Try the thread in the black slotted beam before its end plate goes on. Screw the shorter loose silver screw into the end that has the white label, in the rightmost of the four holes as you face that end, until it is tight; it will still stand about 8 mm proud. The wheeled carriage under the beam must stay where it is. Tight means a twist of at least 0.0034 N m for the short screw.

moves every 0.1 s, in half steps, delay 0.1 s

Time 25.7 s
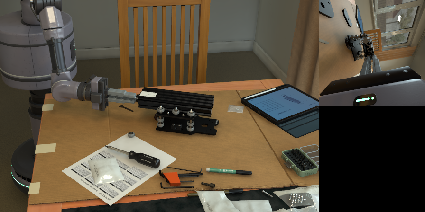C530 R482678575597500476499400495008e403606625

R500498500616502474500
R500500500614502474500
R500500500614500472500
R500500500616500472500
R500500500616500474500
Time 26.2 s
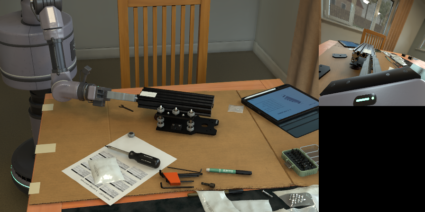C530 R482678575597500476478461410008e403606625

R500498500614500474500
R500498500614502474500
R500500500616502474500
R500500500616500474500
R500500498614500474500
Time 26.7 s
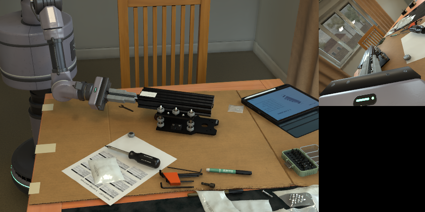C530 R482678575597500476484574435008e403606625

R500500498614502474500
R500498500616502474500
R500498500614500474500
R500500500600500478500
R500500500582500481500
